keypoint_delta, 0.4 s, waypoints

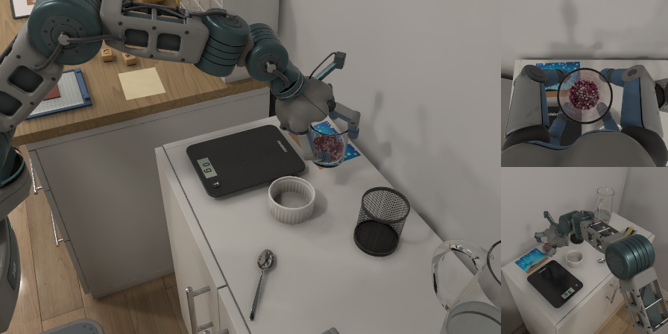R 160 603 752, 53 82 23, -24 41 -88, 77, tips 0 -47 157, 48 0 157, 0 49 157, -48 0 157. Camera 709, 1 68 73, 100 -1 0

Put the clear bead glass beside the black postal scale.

R366499493484508500504496521t500511498i482500496m500481495r517500495
